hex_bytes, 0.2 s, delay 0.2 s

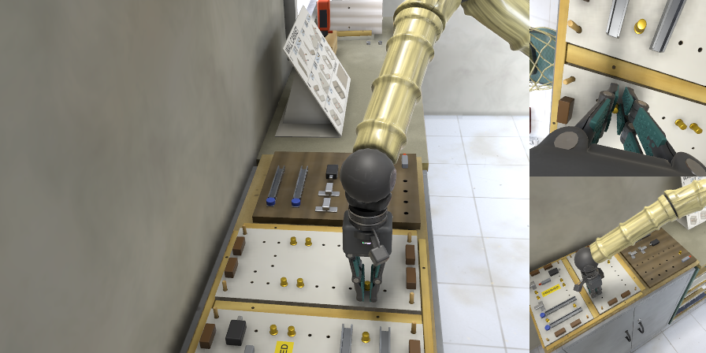R 123 720 784, 0 100 0, -98 0 19, 10. Base. Camera 777, -4 52 85, 100 9 0

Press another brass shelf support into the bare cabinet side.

8067FC86A800800800FFF800800800
